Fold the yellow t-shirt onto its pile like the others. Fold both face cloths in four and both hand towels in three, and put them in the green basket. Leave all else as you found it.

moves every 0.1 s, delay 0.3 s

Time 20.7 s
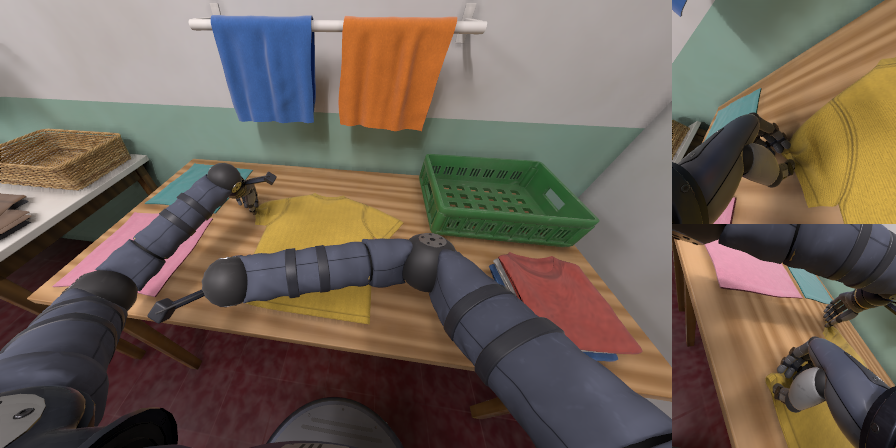C544 R442621315499600502447497585016t516533623i521563625m504564625r488562622l472564609e537575305 L430621390499600504522504403015t515466624i521436625m504435625r488436622l472434609e396591296 E508545

Rt502517492i499490496m500493498r500497500l500497500 L500503500t502488495i500507498m500504499
R500502500t502513494i499490496 Lt501489495r500501500l500502500
R500503500t501510496i499491497m500497500r500497500l500497500 L500504500t501492497i499506499m500502500r500501500
Rt501506498i500493498m500499500 Lt500495498i499504499
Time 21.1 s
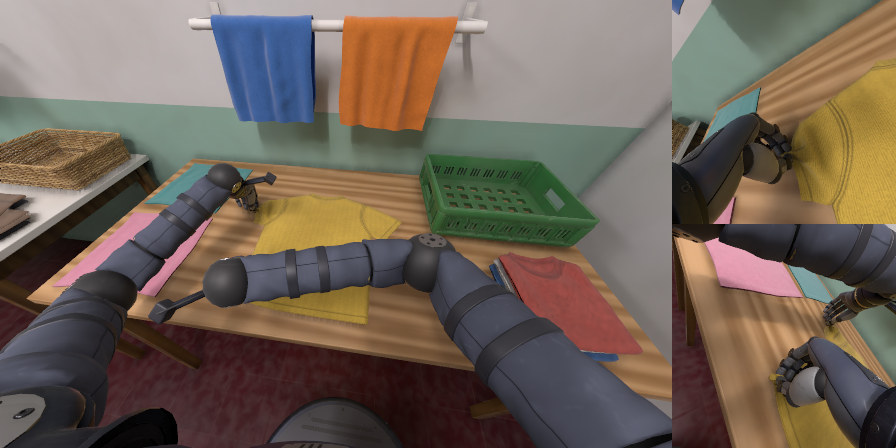C545 R443621315499600502447497585000t516545620i521558624m504558623r488559622l472561609e537575305 L430621390499600504522504403002t516458621i521442624m504440624r488441622l472439609e396591296 E508545

Rt501503500i500494499m500500501r500498500 L500505500t500497499m500501500r500502500l500501500
Rr500498500l500499500 Lt500496499i500504499m500501500l500502500
Ri500493498m501499500l500499500 Lt501491497i500506498m500503499
R500504501t501507498i500492498m501498500r500498500l500498500 Lt502486494i500509497m500504498
Rt502513494i499489496m500496499 Lt503475487i499515494m500507497
R500503501t502517492i499486495m500495499 Lt504472485i499517493m500508497
Rt504527484i498480491m500492497r500499500l501499500 Lt504471484i499518493m500508497
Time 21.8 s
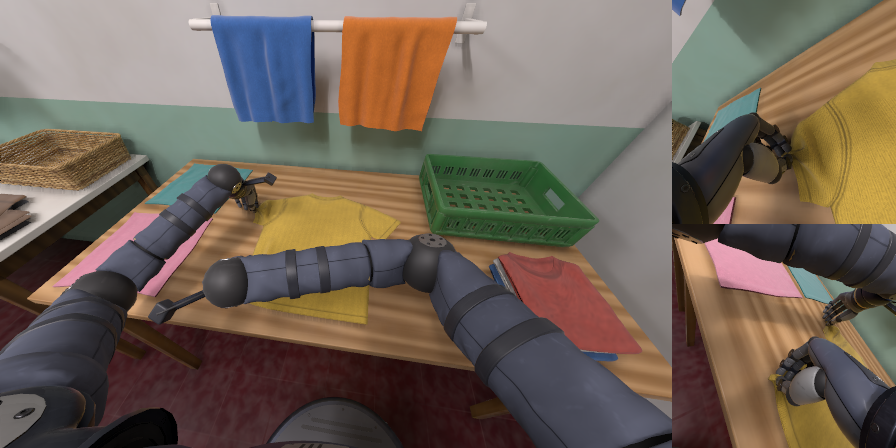C544 R442621315498600503447497585000t516545621i521558625m504556624r488554622l472556609e537575305 L430621390499600504522505403001t516458621i521442624m504441624r488444622l472442609e396591296 E508545

Rt504529483i499479491 Lt505470483i500520492m501508497r500501500l500501500
R500503501i501478490m501492496r500498500l500499500 Lm501509496r500502500
Rt507529483l500499500 Lt505469482i500522491l500502500
Rl500499500 Lm500509496r500502500
Ri503477490
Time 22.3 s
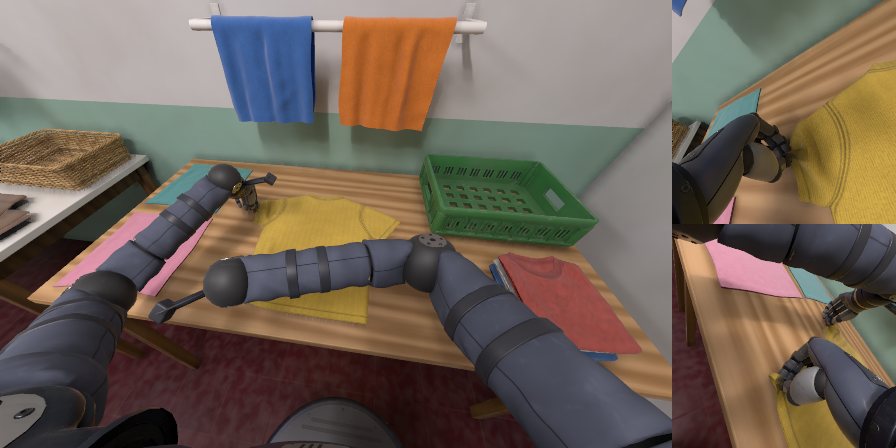C544 R442621315498600503447497585000t513546621i516558625m504554624r488553622l473555609e537575306 L430621390499600505522505403000t516457622i520441625m505443624r488445622l472443609e396591296 E508545

Lt505478486i492515493m500507497r500502500l501502500
Lt503489493i494508496
Rt505529482i500476490m500492496l500499500 Lt503494497i496505498m500504499r500502500l500502500
R500500500500500500500r500499500 L500500500t503494497i497507497
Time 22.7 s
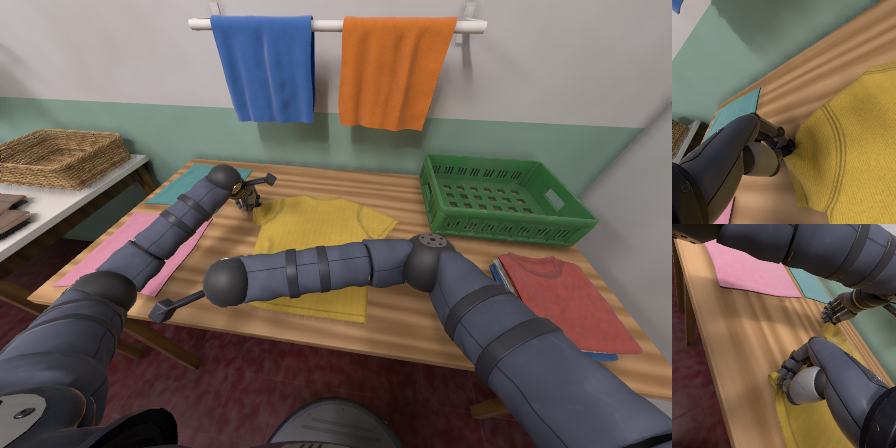C545 R443621315499600503447497585000t515546621i519559625m505554624r488552622l473554609e537575305 L430622390499600504522504403000t517435611i524456619m504449621r488447621l472445609e396591295 E508545

Li499509496m501505499l500501500
Rm500492497 Lt506493496l500501500
Lr500501500
Rt505527484r500499500l500499500 L500501500t504492496i497507497m501505498l500501500
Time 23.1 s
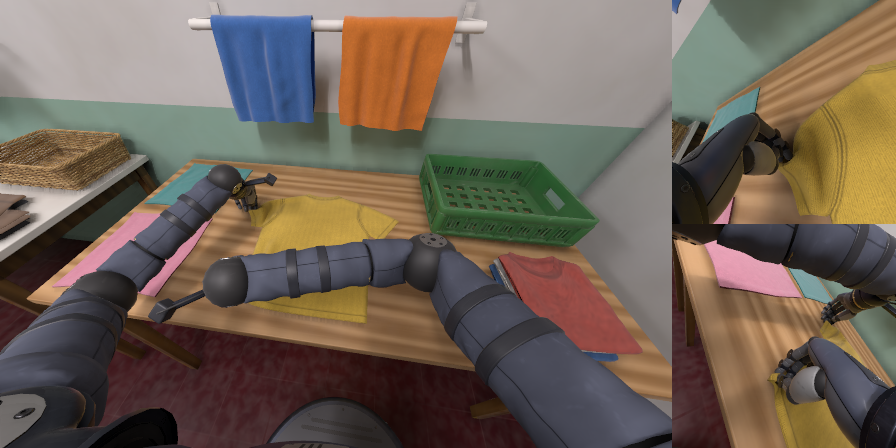C545 R443621315498600503447497585000t516549620i524558626m504553623r488551622l472553609e537575305 L430622390499600504522504403000t514434611i521455621m503450622r488449621l472447609e396591296 E508545

Ri496477489 Lr500501500l500501500
Rt505526484i496476489l500499500 Lt504492495m501506498
Rt505526484m501492496r500499500l500499500 Lt504492494i497509495m501506497r500501500l500501500
Li497510495
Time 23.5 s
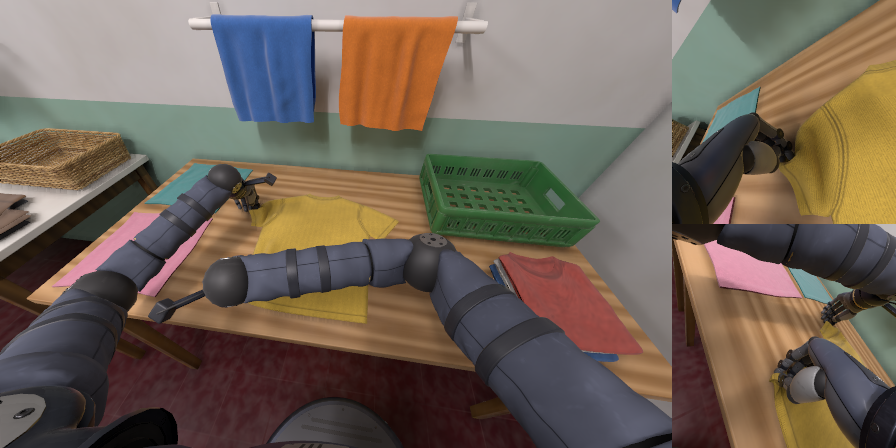C545 R443621315499600503447497585000t515550620i523558626m503552624r488551622l472552609e537575305 L430622390499600504522504403000t515434612i522456621m504450622r488450621l472448609e396591296 E508545

hold
Rt506524485 Lt504494496i498509495m500506497
R500500501t505519490i499479492m502494497 L500499500t503499500i498506497m500504498
R500499500t505515493i499481493 L501495500t503502502i499504498m501503499
R501497500t504513494i499482493m501495497 L503490500t504504504i499503499m501502500
R501495499t503511495i498483494m501495498r500499500l500499500 L505487499t504506504i500502499
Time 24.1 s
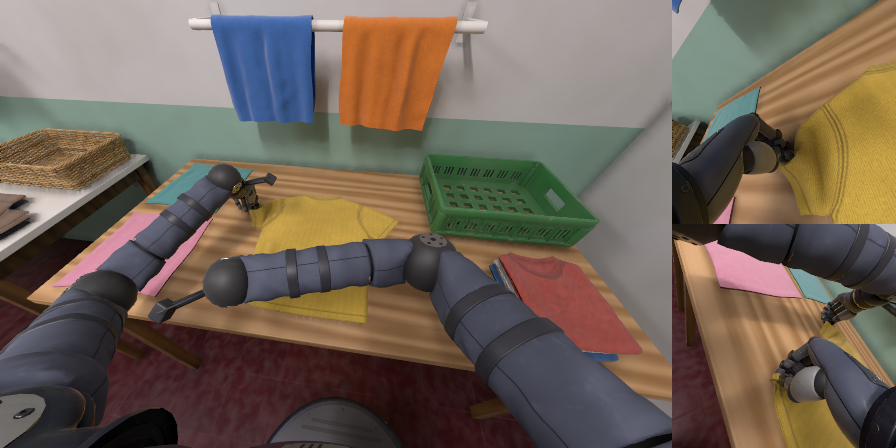C545 R443621315498600503447497585000t513551620i521558626m503552624r488550622l472551609e537575305 L430622390499600504522504403000t514434612i521456621m503450623r488451621l472449609e396591296 E508545

R502494499t503510496i497484494m501496498 L506485499t503507504m501502499r500501500l500501500
R502494499499501501500t503509496i497485495 L506486499500501501500t503507505i499503499
R502495499499501502500 L507487499500503503500t503508505m501502499
R503496499498501503500t503508497i498486495 L508487499500504503500i499502500
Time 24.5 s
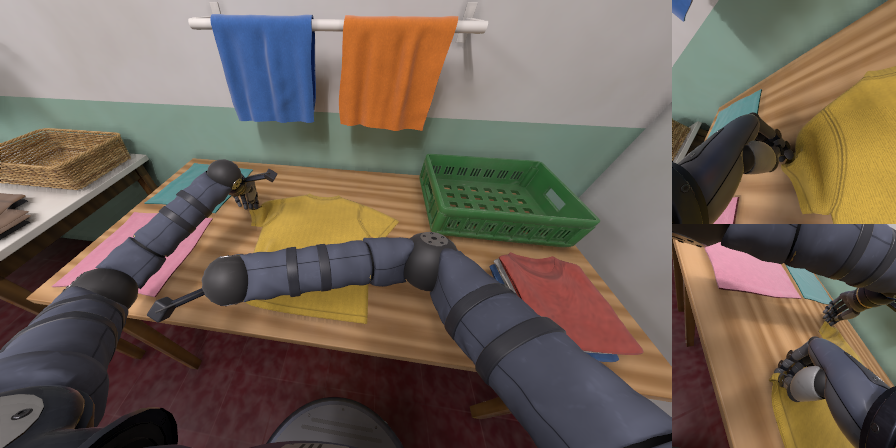C545 R443619315499600503448497585000t514550621i523558627m504551624r488549622l472551609e537574305 L431617390499600504522504403000t514434613i521454622m503450624r488451621l472449609e397590297 E508545

R504495499498502503500 L509487499499504503500t502509506i500502499m501501500r500498500l500499500
R504495499498502503500r500499499 L509488499499504504500t501515509i501499499m500499500l500497500
R504495500498502503500 L510488499500504504500t500521512i501495501m500497501
R504496500498502503500r500499500l500499500 L510489499499503503500i501495501
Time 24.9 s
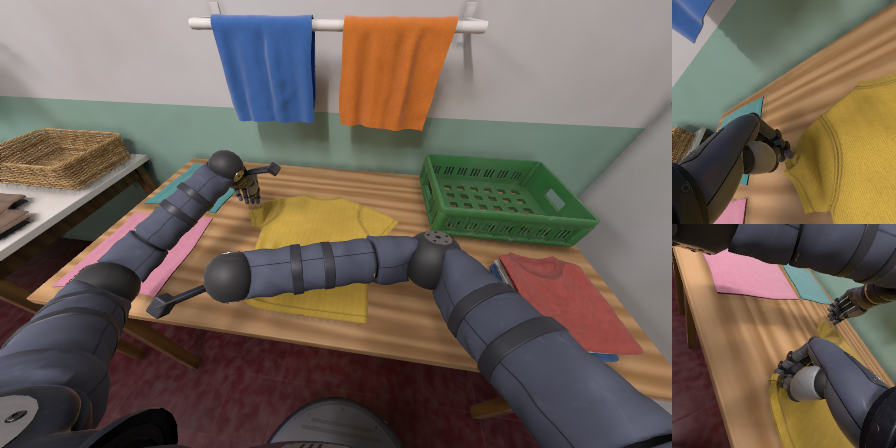C545 R444617315495600500449497586000t514549621i523558627m504551624r488549622l472550609e540574306 L434611389495600504518504402000t514435613i521453623m504450624r488452621l472450609e398588299 E508545

R504496499499501502500 L509491499499503502500t499522511i501495501
R503498500499501502500 L506495499500502502500t498522510i501497499m500498500
R501499500 L503497500500501501500i501497499
Li502498500m499499500
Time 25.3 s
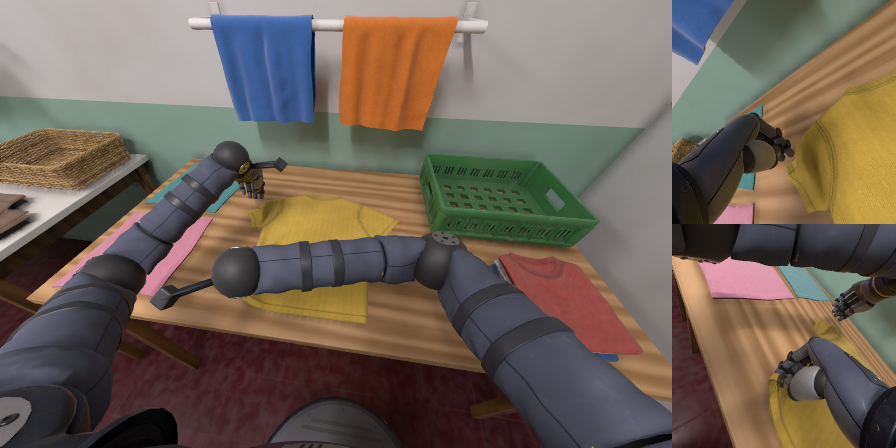C545 R446615314491600498452498588000t514550621i522558627m504551624r488548622l472550609e543575306 L438606389490600503512504401000t514434615i523451623m503448624r488450621l472447609e401586302 E508545

L500500500t497518506
Rt503508497 Lm500499501
Li501499500m499499501
L498501500500500499500t497516506i502498500m500496501r499498500l500498500
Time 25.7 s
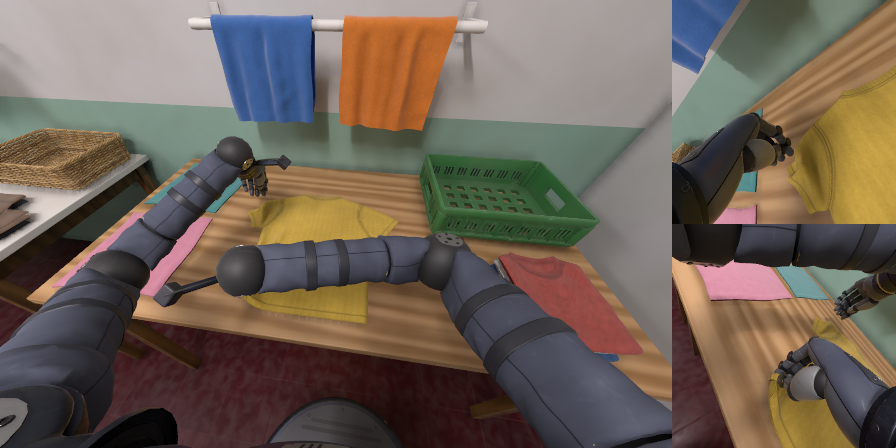C545 R446614314489599497453498588000t514550621i522558627m504551624r488548622l472549609e543576306 L440605389489599503511504401000t514440620i524451621m503449623r488450621l472447609e401585303 E508545

L495503499500500498500t496520506i502497500m500494501r499495500l500496500
L492505499501500496500t496528506i502484502m499485501r499483502l500488500
L490507499501500495500t496519505i502487503m499493502r500497500l500497500
L490509498500500495500t496522505i500488502m500489502r501493500l500493500
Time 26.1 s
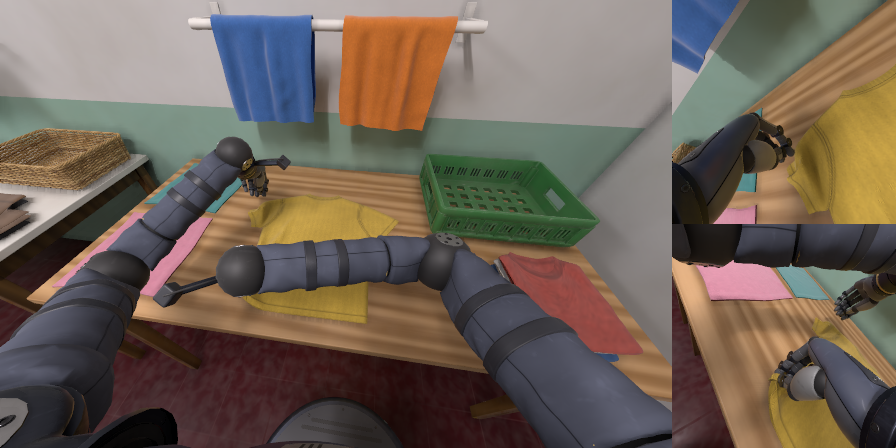C545 R446614314489599497453498588000t514550621i522558627m504551624r488548622l472549609e543576306 L439606389490599502511504401000t514444621i525451621m503450623r487449621l472446609e400586302 E508545

L490509498500500495500t500506501i498497501m501497501r501500499l501498500
L492510498t501511499i498492501m501490500r500491499l500491500
L493509498500500499500t502515499i499486501m501486500r500485500l500488500
L495507498t502513499i499488501l500488500
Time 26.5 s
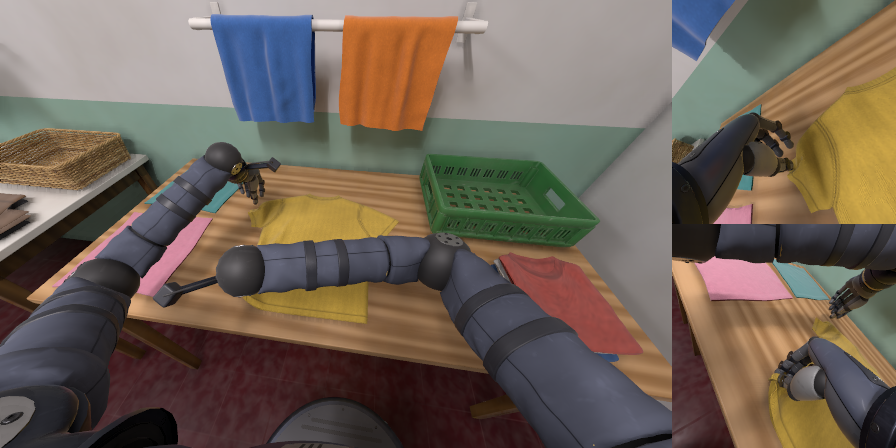C545 R446614314490599497453498588000t514550621i522558627m504551624r488548622l472549609e543576306 L435609388497600503511503401015t510468627i526437623m502438625r487439622l472438609e396588298 E508545

L497505499t502508499i498494501r500492500l500491500
L499503500t501502499
Li498500500
Lt501500499
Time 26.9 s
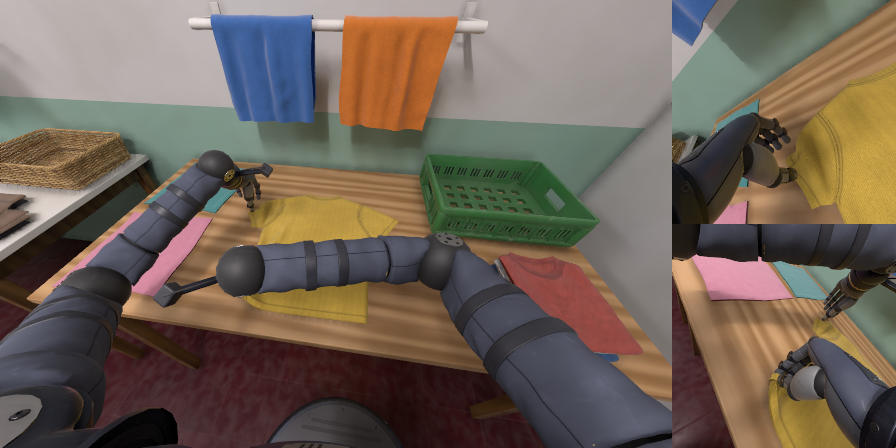C545 R446614314490599497453498588000t514550621i522558627m504551624r488548622l472549609e543576306 L432613388499600503511503401043t513482626i524424624m504424625r488424622l472425610e395589296 E508545

Li499500500
hold
Lt501500500i499500501m500501500
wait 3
L500503499
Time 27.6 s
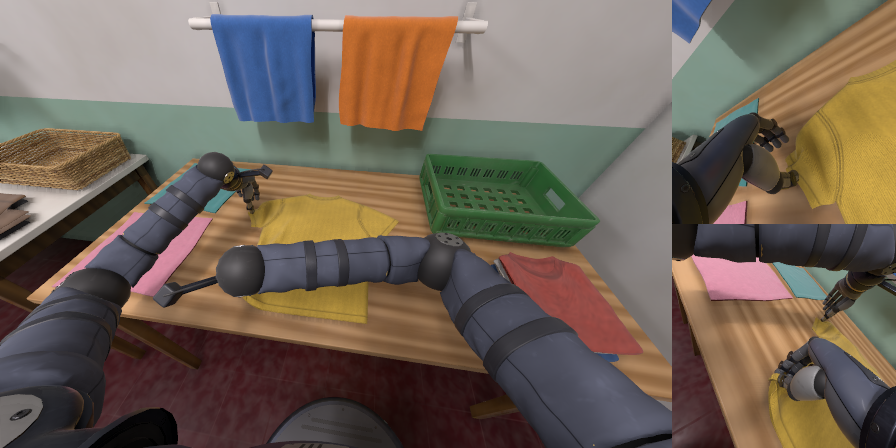C545 R446614314490599497453498588000t514550621i522558627m504551624r488548622l472549609e543576306 L432613388499600503511503401044t515483625i521423626m504424625r487423622l472422610e395589296 E508545

L500507499
L500511499
L500513499
L500511500
L500507500
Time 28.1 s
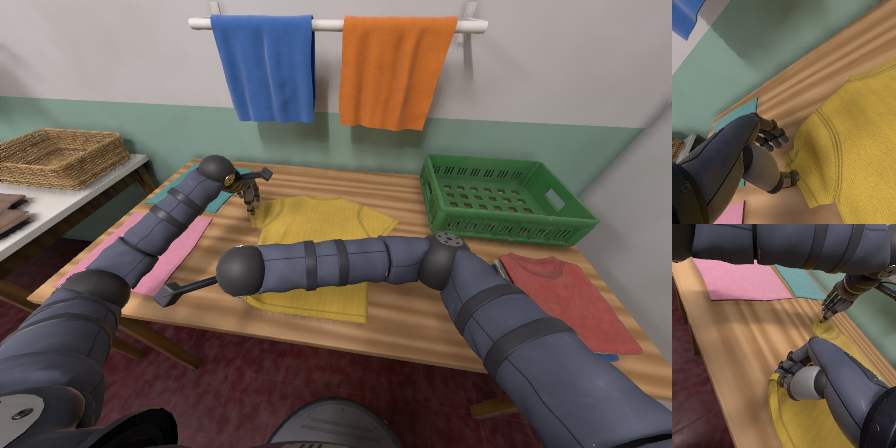C545 R446614314490599497453498588000t514550621i522558627m504551624r488548622l472549609e543576306 L432616387499600503511503401044t515483625i521423626m504424625r487423622l472422610e395590295 E508545

hold
hold
hold
L500500500
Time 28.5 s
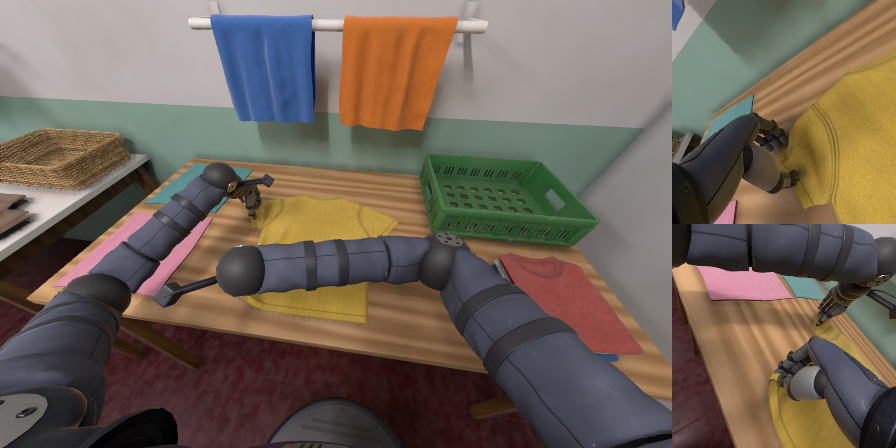C545 R446614314490599497453498588000t514550621i522558627m504551624r488548622l472549609e543576306 L432620387499600503511503401044t515483625i521423626m504424625r487423622l472422610e395591294 E508545

L500502500
L500503500
L501503500
hold
L500503500
L500503500t501496500i500502500m500501500r500506500l500506500
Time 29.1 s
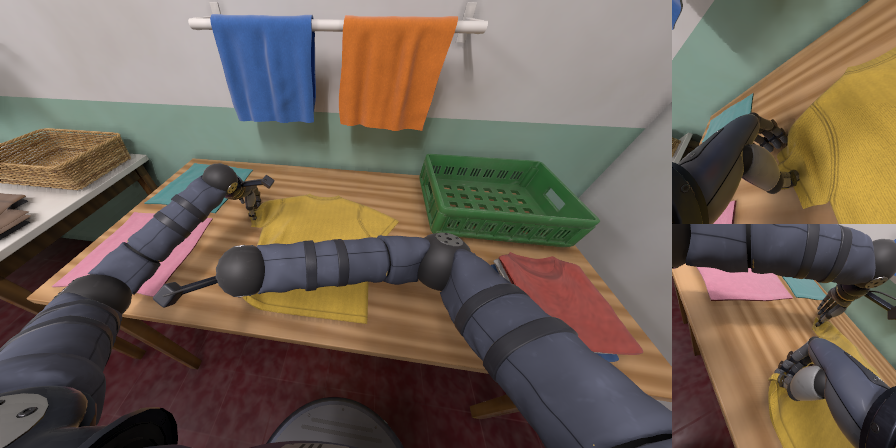C545 R446614314490599497453498588000t514550621i522558627m504551624r488548622l472549609e543576306 L432620387499600503511503401044t515483625i521423626m504424625r487423622l472422610e395591294 E508545

Lt501491499i500505500m500502500
Lt501498500i500501500m501500500r500505500
L500503500t501494499i500503499m500502500r500504500l501503500
L500503500t501490498i500506499m500504499l501503500
Lt501486497i500508499m500505499
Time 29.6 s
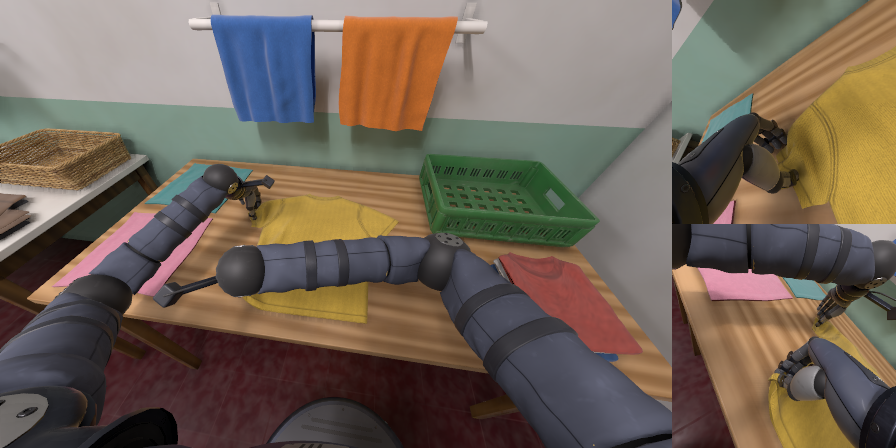C545 R446614314490599497453498588000t514550621i522558627m504551624r488548622l472549609e543576306 L432620388499600503511503401037t515479624i521427626m504425625r487429622l472427610e395592294 E508545

L500503500t501488497i500506499m500504499r500502500
Lt500495499m500503500r500503500l500503500
L500502500t500501501i500501500r500503500
Lt500504502i500499501l500503500
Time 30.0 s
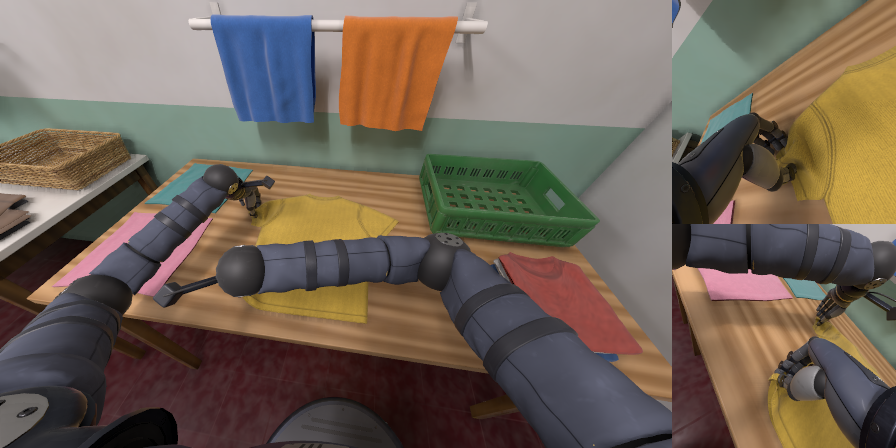C545 R446614314490599497453498588000t514550621i522558627m504552624r488548622l472549609e543576306 L432621387499600503511503401022t516468622i521433625m504429624r487432622l473430610e395592294 E508545

Lt500504502r500502500
L500503500t500505502r500502500l500502500
Lr500501500
Lt499506501i500499500r500498500l500498500
Lt499504501i500500501m500499501r500501500l500500499
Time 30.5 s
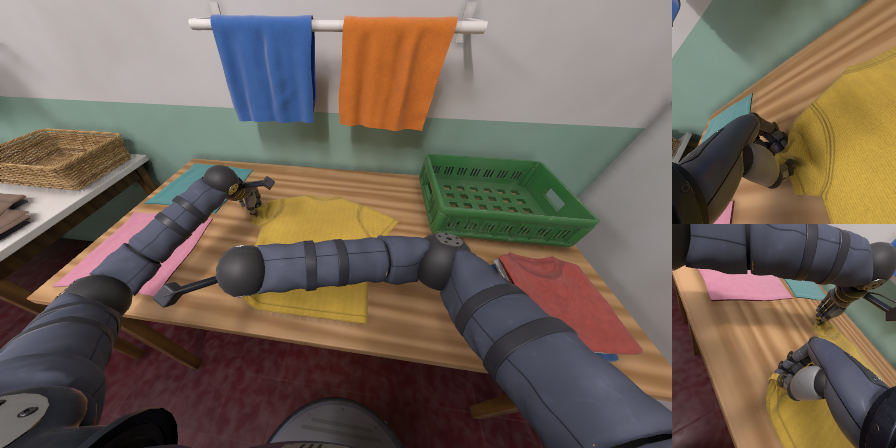C545 R446614314489599497453498588000t514550621i522558627m504552624r488548622l472549609e543576306 L432621388499600504511504401020t516468623i521433625m504432625r487435622l473433610e395592294 E508545

Lt500499500i500502499m500500501r500501500
L500504499500500500500t500494499i500505499m500502500
Li500505499l500501500
L499503500t501492498i500505499m500503499
Lt501493498i500504499m500503499r500501500l500502500
Lt501494498i500503499r500502500
Lt500496499
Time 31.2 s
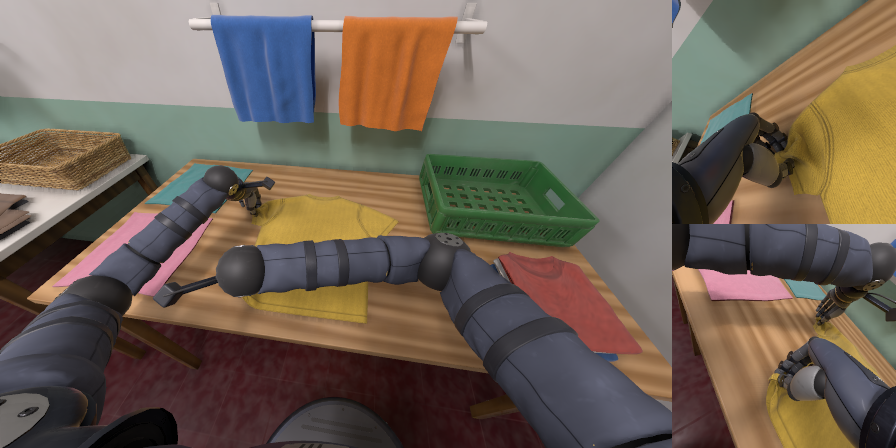C545 R446614314489599497453498588000t514550621i522558627m504552624r488548622l472549609e543576306 L432621387499600504511504401013t515463622i521438624m504433625r487437622l473435609e395592294 E508545

L500503500i500502500m500501500
Ll500501500
Lt500496500i500503500m500501500r500501500
Lt500496499m500502500l500502500
Lr500502500
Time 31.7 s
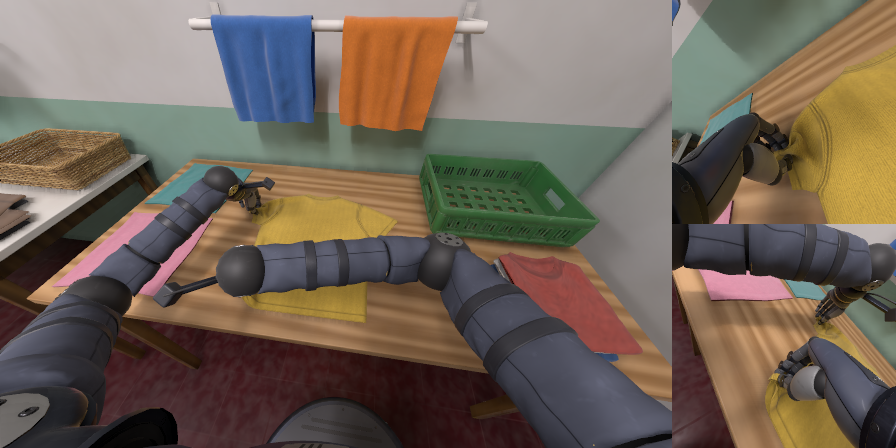C545 R446614314489599497453498588000t514550621i522558627m504552624r488548622l472549609e543576306 L432621388499600504511504401006t516459621i521440624m504436624r488439622l473437609e395592294 E508545

L500504500t500495499i500504499m500502500r500502500l500502500
Lm500502500
hold
Lt500494498i499505499m500502500r500501500l500501500
Lr500502500
Lm500502499l500501500
Lt501493498i500506498m500502499l500501500
L499504500
hold
Lm500502500l500501500
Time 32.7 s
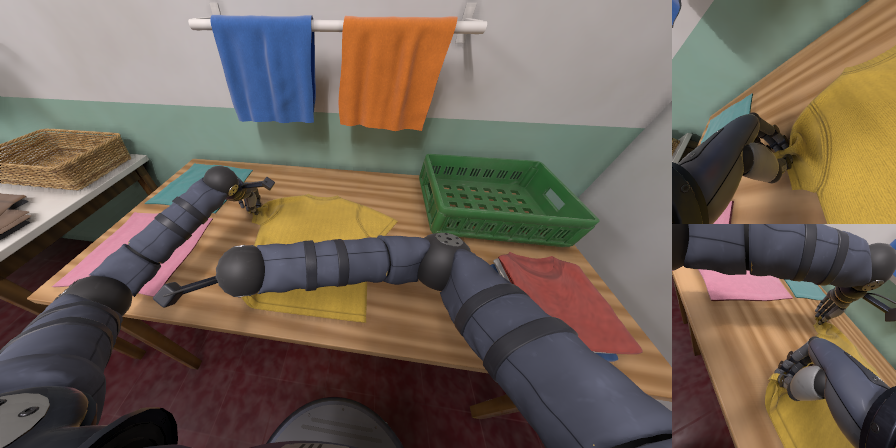C545 R446614314489599497453498588000t514550621i522558627m504552624r488548622l472549609e543576306 L432621388499600504511504401003t516458622i521441625m504439625r488443622l472441609e395592294 E508545

Lr500501500
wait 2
L500499500
R501500501 L501493500
R502499501 L504486500i500507498m500502499
R502498500 L506480499t500492497
R502498499 L508478499
R502498499 L509479500l500501500
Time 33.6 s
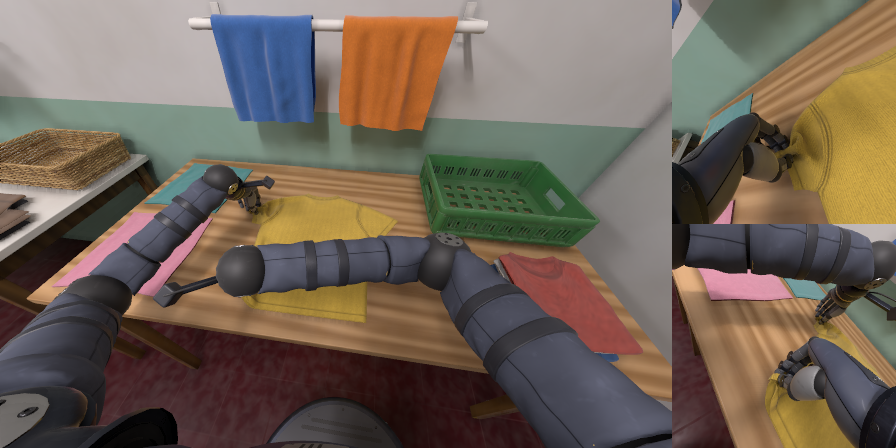C545 R446614314490599497453498588000t514550621i522558627m504552624r488548622l472549609e544575306 L432619387499600503511503401002t516458622i521441625m504440625r488444622l472442609e395591294 E508545

R503498500 L511481501
R503497500 L513482500
R504497499 L515483500
R504497498 L517484500
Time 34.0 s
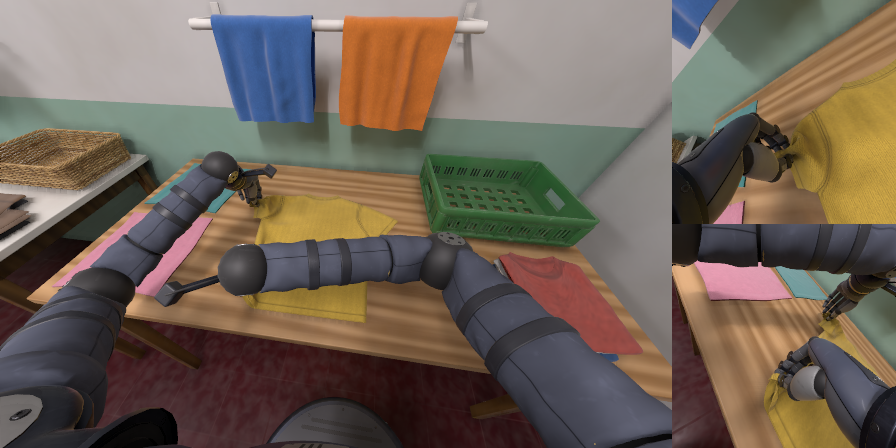C545 R447613314489599497452498588000t514550621i522558627m504552624r488548622l472549609e544575306 L436610387499600504511504401002t516458622i522441625m504440624r488444622l472442609e397589298 E508545

R505498499499501502500 L518486500500503503500
R505499499498501503500 L519489499500505507500
R505499499498501504500 L520491499500506509500
R506498499498501505500 L521491499499507510500
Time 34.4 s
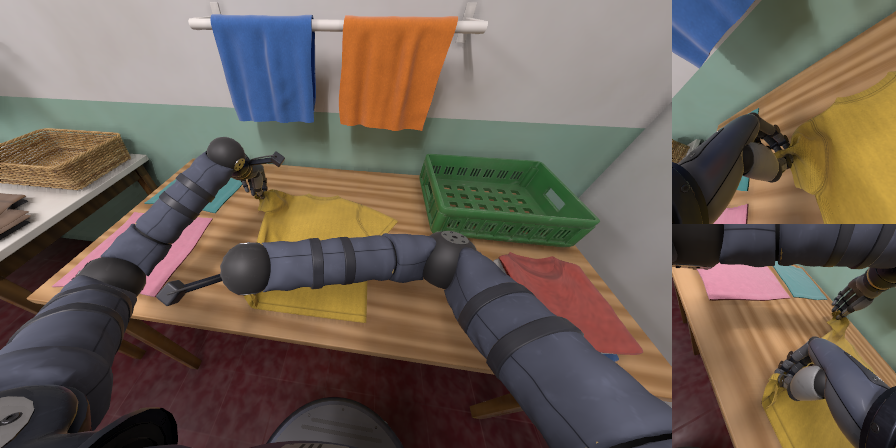C545 R449612314489599497453498588000t514550621i522558627m504552624r488548622l472549609e546575307 L443603387499600504511504401002t516458622i522441625m504440624r488444622l472443609e401587303 E508545

R507499499498501505500e514500501 L522492499499507510500
R507499499498501505500e513496502 L523494499500506509500
R505499500498501504500e511494502 L519497499500505507500
R503500499498501502500e507494502 L512498499500504505500
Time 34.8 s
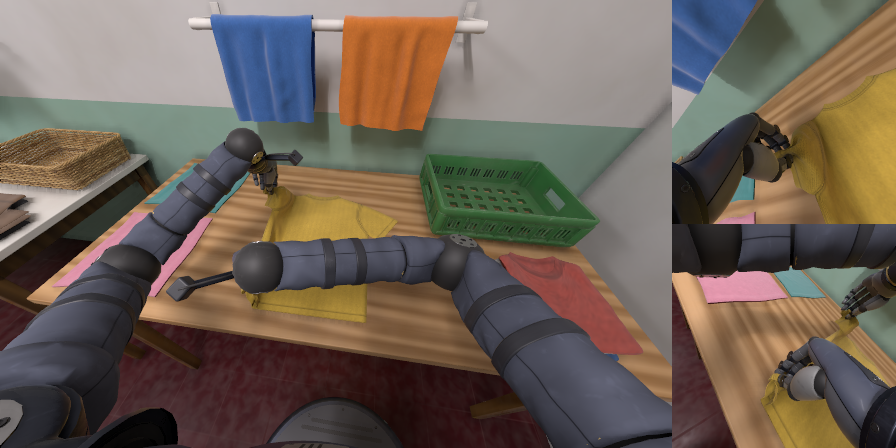C545 R451612314482598494454497589000t514550621i522558627m504552624r488548622l472549609e551577307 L451599387485599503500503400002t516458622i522441625m504440624r488444622l472443609e408583308 E508545

Re502497501 L505499499
R500500500
hold
R500500500500500501500
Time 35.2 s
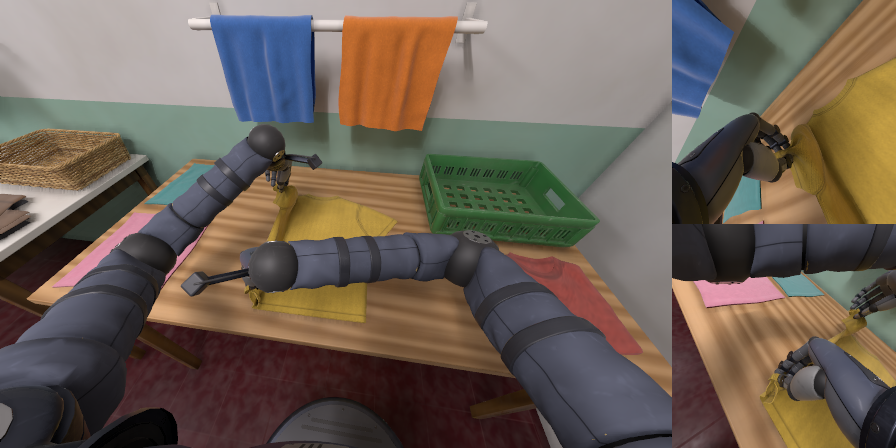C545 R453611313478597492456498590000t514550621i522558627m504552624r488548622l472549609e554575308 L458597387476597505493503400002t516458622i522441625m504440624r488444622l472443609e412582311 E508545

hold
hold
hold
hold
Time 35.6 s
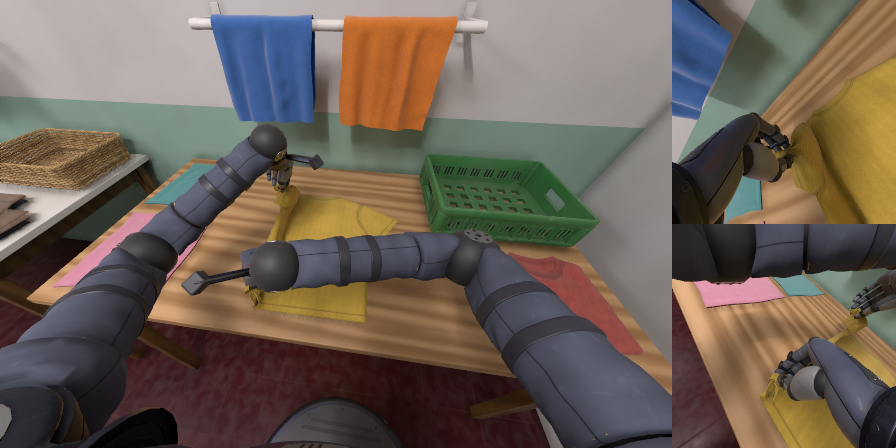C545 R453611313477597492456497590000t514550621i522558627m504552624r488548622l472549609e555575307 L458597387476597505493503400002t516458622i522441625m504440624r488444622l472443609e412582311 E508545

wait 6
R502500500499501501500 L506500500500501502500
R504500500499502503500 L512501499501502504500
R507500499498502505500 L519503499501503506500
R509501499497502506500 L524505499501504508500
R509502499497503507500 L525506498501504509500
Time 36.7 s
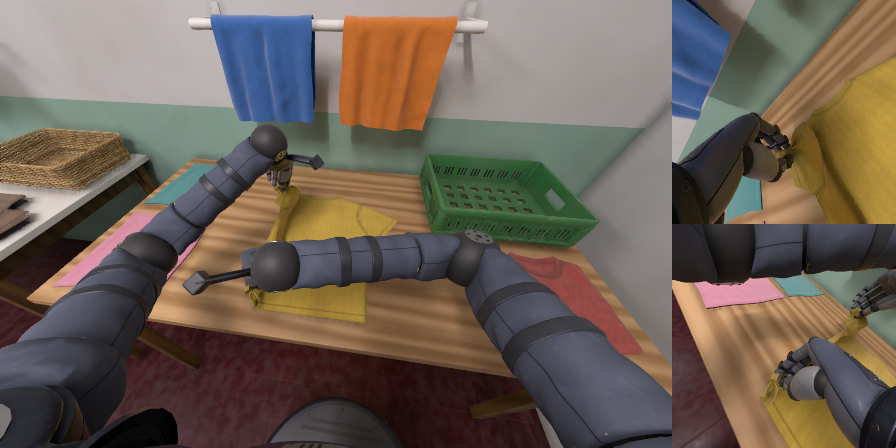C545 R453611313476597491457498590000t514550621i522558627m504552624r488548622l472549609e556576307 L460597387474596505492503400002t516458622i522441625m504440624r488444622l472443609e414582312 E508545

R508502499497503507500 L524507498502504509500
R508502500497503507500 L522508498502504508500
R508502500497503507500 L521510498501504508500e515498505
R508502499497503507500e516509494 L520511498502504509500
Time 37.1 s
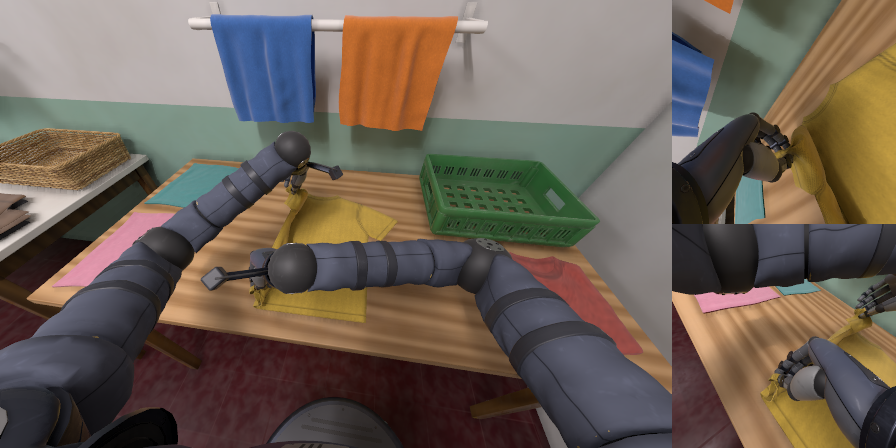C545 R456612313466593488461497592000t514550621i522558627m504551624r488548622l472549609e563581305 L469600386463592508486503401002t516458622i522441625m504440624r488444622l472443609e422582315 E508545

R508503498497503508500e516509493 L520512497502504509500
R508504499497503508500 L519513497502503509500
R507505499498502508500 L519515497503503509500
R507506498498502508500 L518518497503503509500
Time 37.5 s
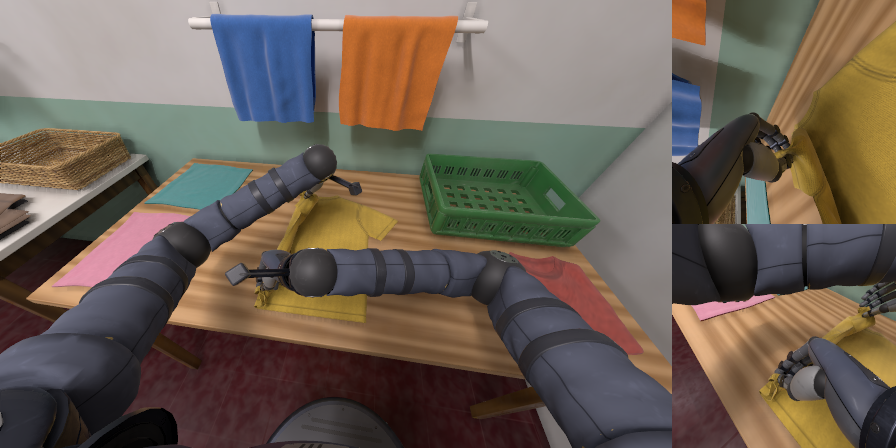C545 R460612313456589486465498594000t514550621i522558627m504551624r488548622l472549609e570585303 L478604386451586513479503402002t516458622i522441625m504440624r488444622l472443609e429582317 E508545

R507506498497503507500 L516519497502502509500
R506505499498502505500 L511515498501502507500
R504503498499501504500 L507510499501502504500
L504505499
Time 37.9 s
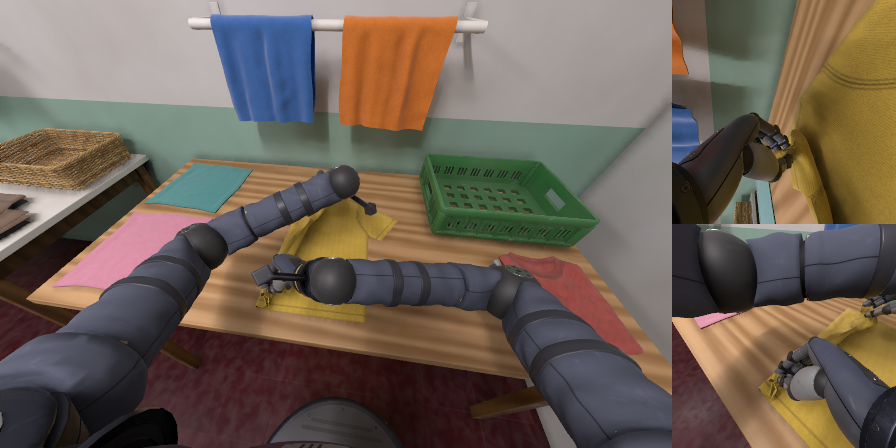C545 R462615312445582484469498595000t514550621i522558627m504551624r488548622l472549609e577592298 L486611385440578518475503403002t516458622i522441625m504440624r488444622l472443609e438584318 E508545

hold
hold
hold
Rt503506497i498487495m500498499r500501500l500501500
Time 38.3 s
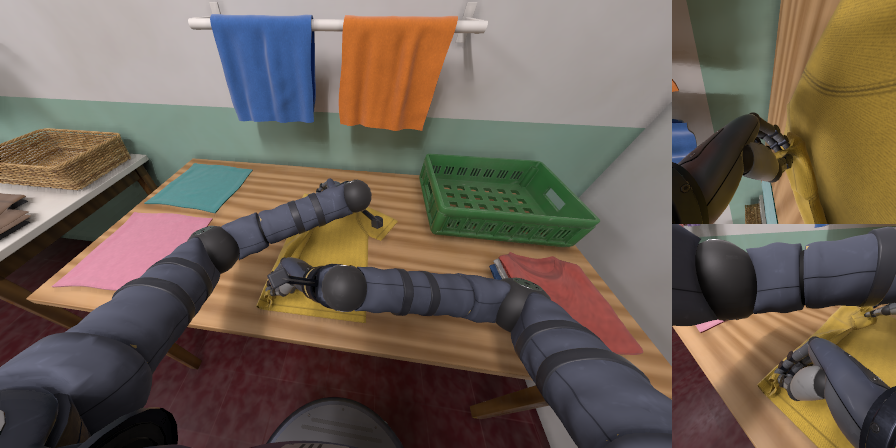C545 R464615312441579484471498596000t514550621i522558627m504551624r488548622l472549609e579594296 L488615384436575520473503404002t516458622i522441625m504440624r488444622l472443609e440585317 E508545

R500500500t502499500i498492497m500501500r500505500l500504500
Rt501490502i499497498m500505500r500508500l500508500 L500500500
Rt501487503i499499499m500506501r500508500
Rt502486504r500506500l500506500
R501500500i500500499m500503501l500504500
Rt500495500i500503499m500504500r500504500l500505500 Lt500494498i499506498l500499501
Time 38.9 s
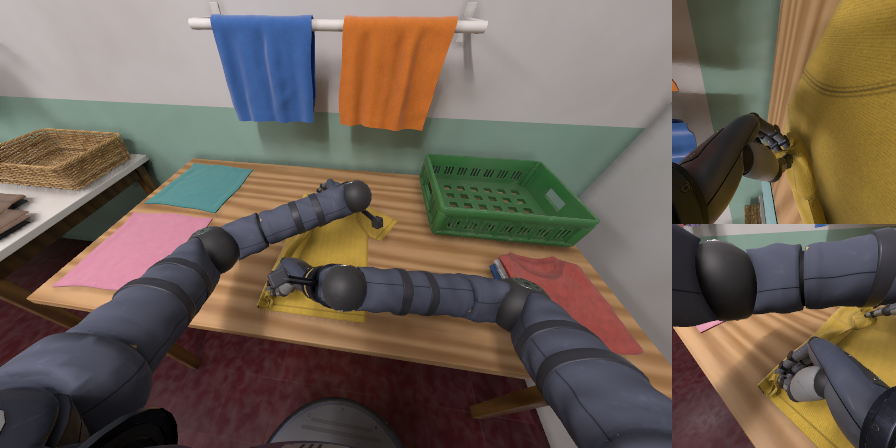C545 R464615312441579484471498596000t514545622i521558626m504554624r488554622l472555609e579594296 L488615384437575520473503404002t516458622i522441625m504440624r488444622l472443609e440585317 E508545

Lt499500500i499503499m500501500r500498500l500497501
Ri500503501 L501500500t499507502i500499500m500499501r500495500l500495500
Lt499509502i500498501r500495500l500495500
R501501500t500497500i500503500m500503500r500504500l500504500 L500500500t499512502i500494501m500496501r500493500l500494500
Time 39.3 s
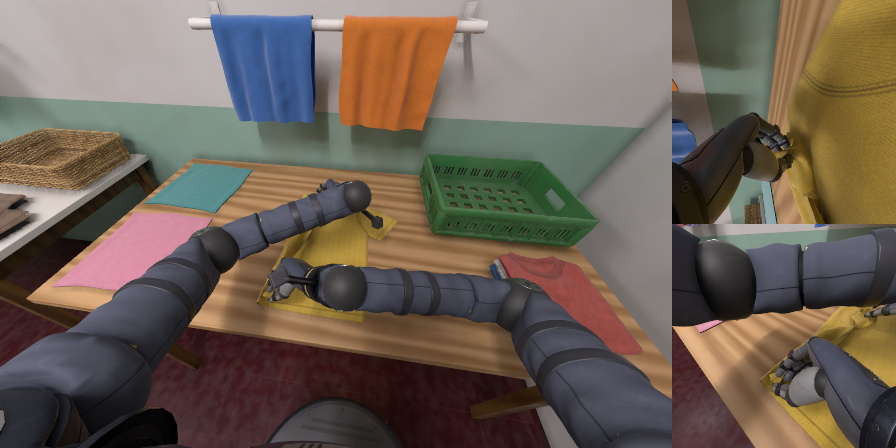C545 R464615312441579484471498596010t515534625i521558625m504559625r488559622l472561609e579594296 L488615385437575520473503404002t516458622i521441625m504440624r488444622l472442609e440585317 E508545

L500500500i500495500m500496500
Lt500504500i500497500r500497500l500497500
hold
hold
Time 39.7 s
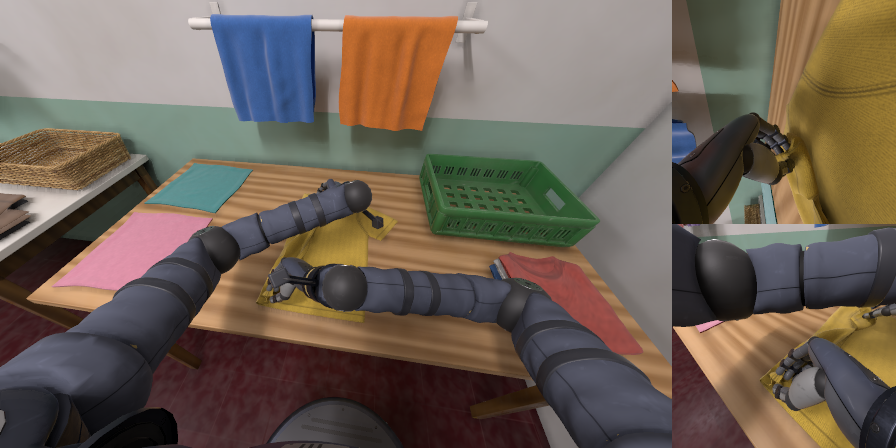C545 R464616312441579484471498596015t515531624i521561625m504562625r488562622l472565609e580594296 L489615385437575520473503404016t515469625i521437626m504438626r488437621l472435609e440585317 E508545

hold
Rt500497500i500504500m500503500r500503500l500503500 Lt500503500i500497500m500497500r500497500l500497500
R501500500
hold
L501500500
Rt500497500i500503500m500503500r500503500l500503500 Lt500504500i500497500m500496500r500496500l500496500
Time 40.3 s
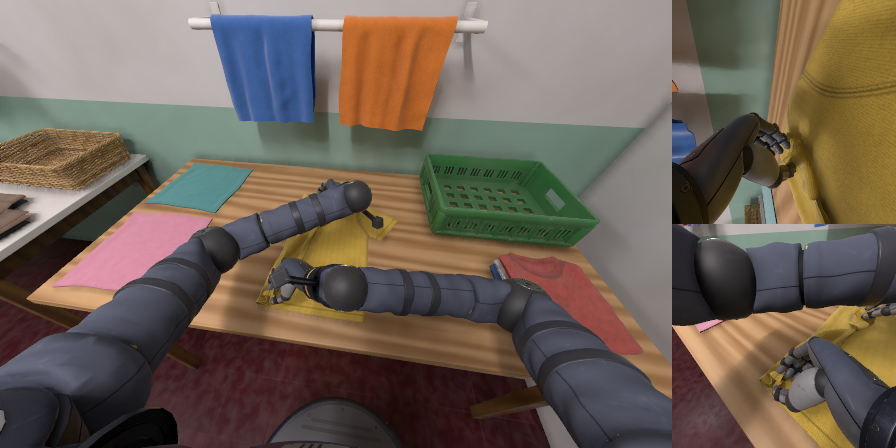C545 R464616312441579484471498596021t515529624i521565625m504565625r488566622l472568609e580594296 L489615385437575520473503404023t515472624i521434626m504434625r487434621l472432609e440585317 E508545

hold
L500500500
Rm500501500
R501500500t500496500i500503500m500504500r500503500l500503500 Lt501504500i500496500m500497500r500497500l500496500
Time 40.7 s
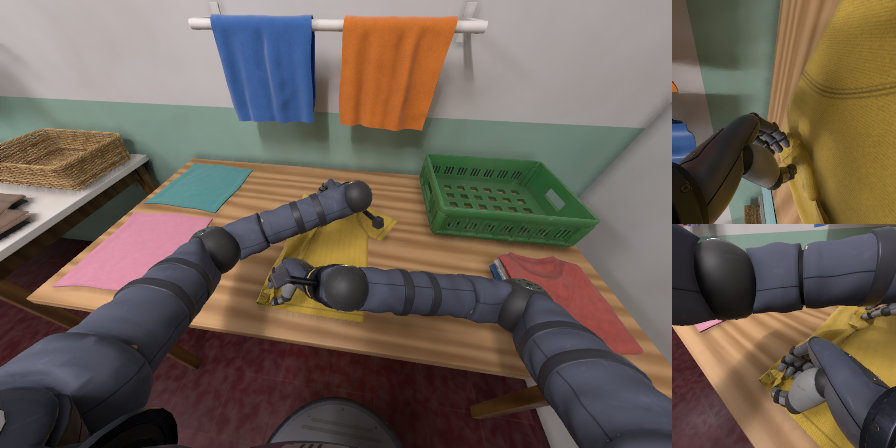C545 R464616312441579484471498596027t515526624i521568625m504568625r488569622l472571609e580594296 L489615385437575520473503404029t514475624i521431626m504431625r487430622l472428609e440585317 E508545

L501501499r500497500
hold
R500500499r500501500 L500500500t500501500
hold
